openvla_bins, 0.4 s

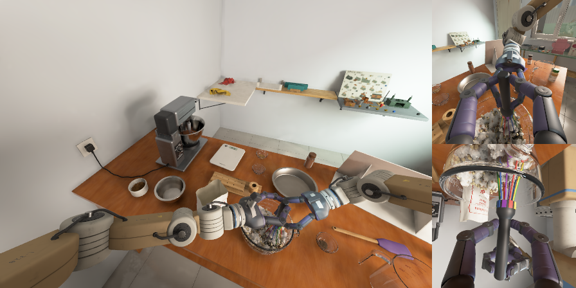R 218 247 539, -87 45 20, 14 61 -78, 14, tips 0 -15 145, 0 16 146. L 207 187 491, 94 -6 33, 30 58 -76, 14, tips 0 15 145, 0 -16 146. Base. Head 1 38. Camera 727, 0 -79 -62

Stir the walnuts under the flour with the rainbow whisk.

97 108 161 128 128 128 0 128 128 128 128 128 128 97 108 162 128 128 128 0 128 128 128 128 128 128 128 128 128 128 128
